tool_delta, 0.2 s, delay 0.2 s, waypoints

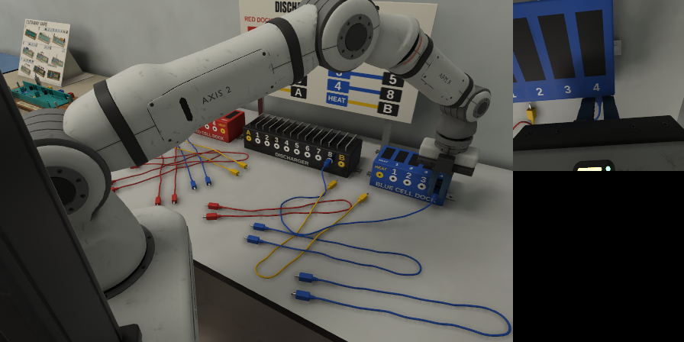R 402 506 643, 0 100 0, 84 0 -55, 12. Base. Camera 1316, -2 56 83, 100 4 0

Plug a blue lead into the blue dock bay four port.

R498500499500499502516 B500500500
